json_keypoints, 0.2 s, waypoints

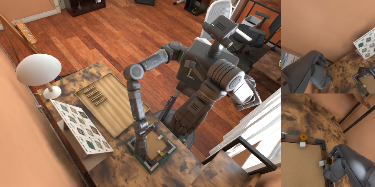R 561 -65 49, 0 0 -100, 76 65 1, 10, tips 17 29 106, 18 63 108, 7 45 63, -10 43 56, -22 42 51. L 581 34 621, 0 0 -100, -97 25 0, 6, tips 17 -32 106, 18 -62 108, 6 -43 74, -10 -41 66, -22 -39 59. Base. Camera 893 35 1145, -53 -27 -81, -56 82 8
{"right": {"points": [560.3, -65.3, 168.7, 549.5, -74.5, 48.6, 572.1, -55.0, 48.8], "thumb": [16.7, 29.3, 106.3], "index": [17.7, 63.5, 107.7], "middle": [6.6, 44.8, 62.7], "ring": [-10.4, 43.1, 55.8], "little": [-21.9, 41.9, 51.0]}, "left": {"points": [581.0, 33.8, 740.8, 568.6, 37.5, 620.8, 593.5, 31.0, 620.8], "thumb": [17.2, -32.0, 106.1], "index": [17.7, -62.1, 108.4], "middle": [6.5, -43.4, 74.3], "ring": [-9.7, -40.6, 66.3], "little": [-21.7, -38.6, 59.3]}, "base": [0.0, 0.0, 0.000]}

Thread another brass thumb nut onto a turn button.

{"right": {"points": [560.5, -64.4, 168.4, 553.3, -70.5, 48.3, 568.4, -57.4, 48.4], "thumb": [18.3, 33.3, 104.7], "index": [18.7, 56.9, 105.1], "middle": [6.6, 44.8, 62.6], "ring": [-10.6, 43.4, 55.5], "little": [-21.2, 41.0, 51.7]}, "left": {"points": [581.0, 34.1, 740.8, 568.7, 37.7, 620.8, 593.4, 31.4, 620.8], "thumb": [16.8, -32.0, 106.6], "index": [17.4, -61.8, 108.3], "middle": [6.5, -43.4, 74.5], "ring": [-9.7, -40.6, 66.2], "little": [-21.5, -38.6, 59.3]}}
